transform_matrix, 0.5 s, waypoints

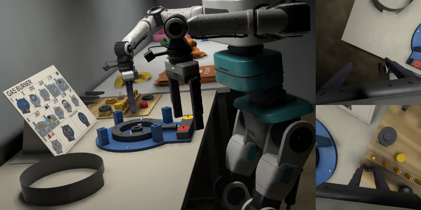R 434 -327 31, 0 1 -100, -17 -99 -1, 38. L 449 410 177, 0 0 -100, 5 -100 0, 128. Base. Camera 867 1586 587, -26 -92 -28, -94 31 -14
right matrix: 0.986 -0.167 -0.002 0.434 -0.167 -0.986 0.006 -0.327 -0.003 -0.006 -1.000 0.031; gripper: 0.038
left matrix: 0.999 0.053 0.000 0.449 0.053 -0.999 -0.003 0.410 0.000 0.003 -1.000 0.177; gripper: 0.128
base: 0.000 0.000 0.000

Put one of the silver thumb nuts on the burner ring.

right matrix: 0.986 -0.167 -0.002 0.433 -0.167 -0.986 0.011 -0.326 -0.003 -0.010 -1.000 0.026; gripper: 0.000
